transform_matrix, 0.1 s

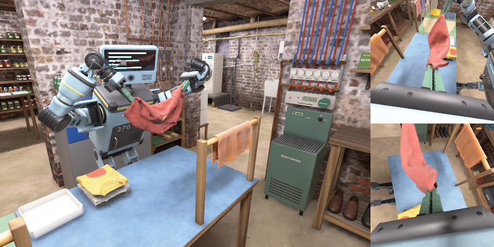R 494 -224 1277, 32 52 -79, 94 -10 31, 4. L 490 109 1282, 14 -81 -58, -99 -6 -15, 3. Base. Camera 1307 -733 1478, -65 69 -32, 73 69 1
right matrix: -0.079 0.945 0.318 0.494 0.849 -0.103 0.519 -0.224 0.523 0.311 -0.794 1.277; gripper: 0.004
left matrix: -0.086 -0.987 0.138 0.490 -0.590 -0.061 -0.805 0.109 0.803 -0.151 -0.577 1.282; gripper: 0.003
base: 0.000 0.000 0.000

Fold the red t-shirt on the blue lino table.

right matrix: -0.076 0.961 0.267 0.488 0.824 -0.090 0.560 -0.219 0.562 0.262 -0.785 1.261; gripper: 0.000
left matrix: -0.088 -0.981 0.172 0.487 -0.671 -0.070 -0.738 0.114 0.736 -0.180 -0.653 1.312; gripper: 0.005
